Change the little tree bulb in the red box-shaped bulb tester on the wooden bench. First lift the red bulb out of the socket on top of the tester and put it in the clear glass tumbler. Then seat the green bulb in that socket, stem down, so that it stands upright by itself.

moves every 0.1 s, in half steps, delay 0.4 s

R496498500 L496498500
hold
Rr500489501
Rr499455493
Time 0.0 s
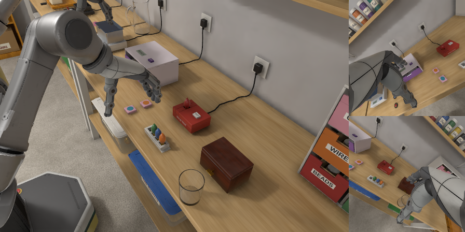C541 R477596377500600500584500555104t509490633i525612635m507613635r489613631e413606315 L430593490500600500416500445103t509510633i525388635m507387635r489387631e363558553

Ri501500500r499437468
Rr500447443
Rr500476450
hold
Rr501500492
hold
Rr501500499e506504503
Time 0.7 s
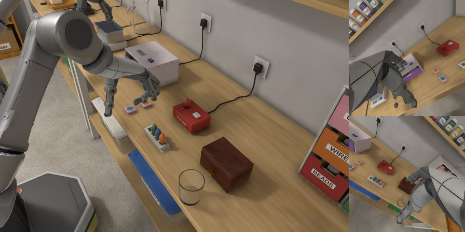C541 R477597377500600500584500555104t509490633i526612635m507613635r488548599e413606315 L430593490500600500416500445103t509510633i525388635m507387635r489387631e363558553

Re515512507
Re523522510
Re525524512
Re525520514
Re527524516
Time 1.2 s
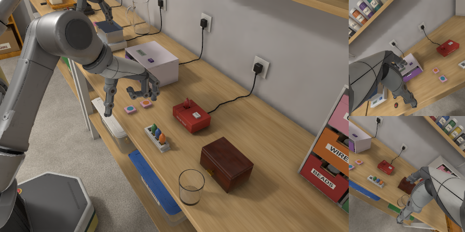C541 R477597377500600500584500555104t509490633i526612635m507613635r489543572e414606315 L430593490500600500416500445103t509510633i525388635m507387635r489387631e363558553

Re532526519
Re532524521
Re534528523
Re534524525
R498498504t501504501i500498501m500498500e528518522
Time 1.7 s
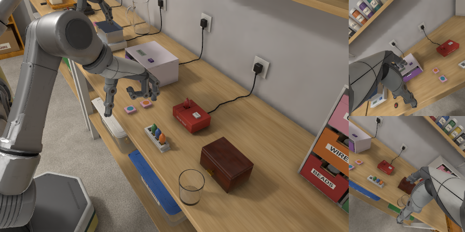C541 R477597377500600500584500555104t509490633i526612635m507613635r489543572e420613319 L430593490500600500416500445103t509510633i525388635m507387635r489387631e363558553

R503504514t501507501i500494501m500495500e513506509
R509510529t502510500i500491500m500492500e500494500
R518522549t502510500i500492499m500490500
R528530566t502510500m500489500
R535534579t502510500i500495499m500489500
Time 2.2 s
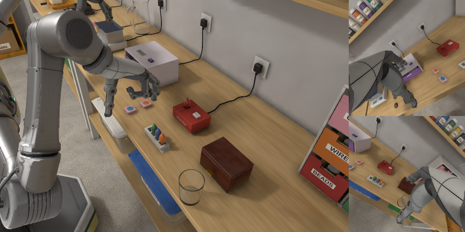C541 R477597378500600500584500555104t509491633i526612635m507612635r489543572e429619325 L430593490500600500416500445103t509510633i525388635m507387635r489387631e363558553

R538536585t502510500i500493500m500489500
R538538587t502511500i500490500m500489500
R536536585t502510500i500489500m500489500
R535536581t501508500i500489500m500495500
R537534575t500502500i500495500m500495500e544504540
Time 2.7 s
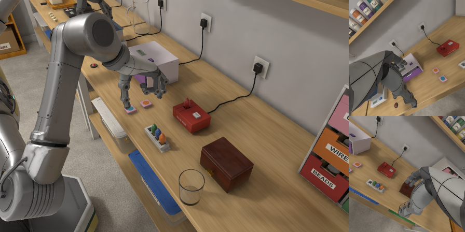C541 R483602390499600500584501555079t511505634i526600635m506599635r489543572e430614326 L430593490500600500416500445103t509510633i525388635m507387635r489387631e363557553

R537534579t500502500i500495500m500496500e578562565
R540538587t500501500i500499500m500498500
R540538589t501515497i499492499m500493498r500500498 L498498502
R536536587t500501500i500498500m500499500r500500499
R534536585
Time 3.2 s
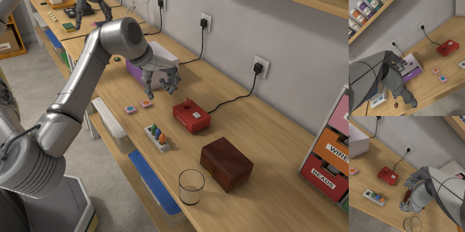C541 R494614414499600499584501555049t514520634i526584635m506584635r489543572e435603331 L429593490500600500416500445103t509510633i525388635m507387635r489387631e363557553

R536538583r500500501
R539542583
R539546581
R537552577
R532558571
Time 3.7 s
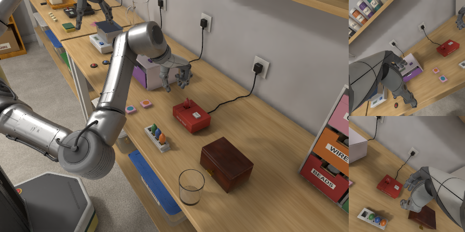C541 R506625438499600500584501555040t514524634i525580635m506580635r489543570e453617353 L430593491500600500416500445103t509510633i525388635m507387635r489387631e363558553

R525564558
R520566542
R510558523
R503544508
R500522500500500498500
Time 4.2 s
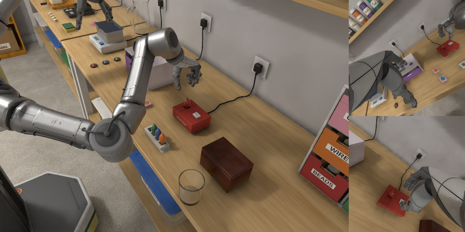C541 R517639460499600500584501555043t514521634i526581635m506580635r489543571e462627374 L430593490500600500416500445103t509510633i525388635m507387635r489387631e363558553

hold
hold
R496498500
hold
hold
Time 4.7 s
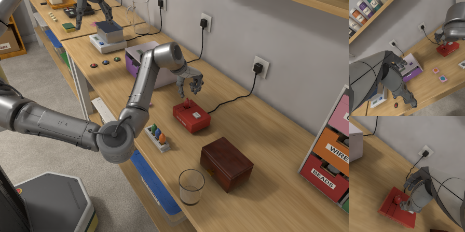C541 R520652467500600500584500555043t514521634i526581635m506580635r489543571e462634378 L430593490500600500416500445103t509510633i525388635m507387635r489387631e363558553

R494496501
hold
hold
hold
R498508500t500503500i500498500m500497500
R496518498t501505500i500495500m500495500
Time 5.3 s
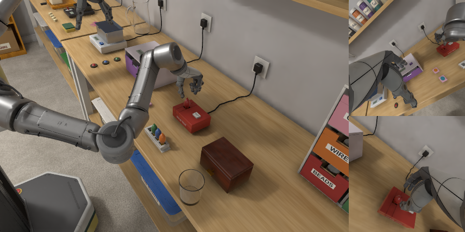C541 R520653467500600500584500555043t514521634i526581635m506580635r489543571e462634378 L430593490500600500416500445103t509510633i525388635m507387635r489387631e363558553

R496524498t501505500
R496526500t501505500i500495500m500494500
R496524500i500495500m500495500
R494520501t500503500m500495500
R494510501t501503500i500495500m500495500
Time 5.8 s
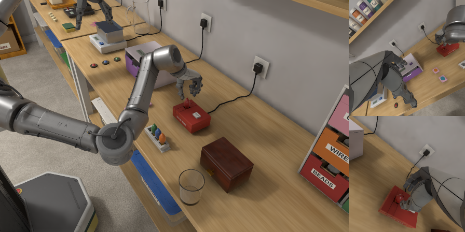C541 R519655467500600500584500555036t514525634i526577635m506577635r489543571e462636377 L430593490500600500416500445103t509510633i525388635m507387635r489387631e363558553

Rt501503500i500495500
R498498500t501504500
Ri500495500m500496500
Rt501504500i500495500m500495500
Rt501504500i500495500m500495500
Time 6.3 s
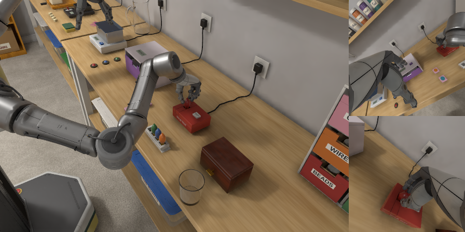C541 R519661467500600500584500555024t515530634i526570635m506569635r489543571e461639376 L430593490500600500416500445103t509510633i525388635m507387635r489387631e363558553

Ri500495500m500495500
Rt501504500i500495500m500495500
Rt500499500i500495500m501500500
Rt500501500i500499500m500499499
Rt501506498i499498499m500497498r500500499
